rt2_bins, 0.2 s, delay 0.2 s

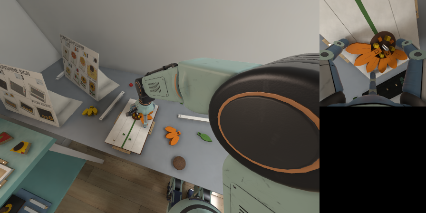R 318 421 39, 0 20 -98, 86 50 11, 124, tips 0 -68 146, 58 33 147, -64 37 146. Base. Camera 58 233 574, 53 18 -83, 32 -95 0

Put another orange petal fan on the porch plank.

0 127 125 147 129 124 132 30 128 125 128 130 130 127 126 129 128 128 128 128
